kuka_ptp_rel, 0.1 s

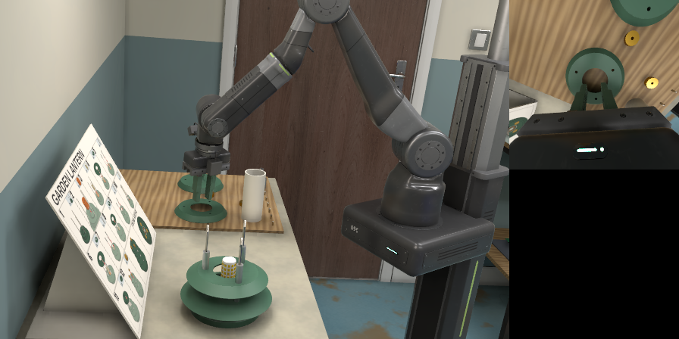R joints 29 48 88 -7 41 64, 471 -325 879, 0 -10 -100, -100 -4 0, 25. Torso joints 483. Base. Camera 1223 917 1478, -56 -76 -34, -82 56 9

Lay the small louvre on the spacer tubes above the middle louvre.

PTP_REL {A1 0.09, A2 0.09, A3 0.00, A4 -0.01, A5 -0.11, A6 -0.08}
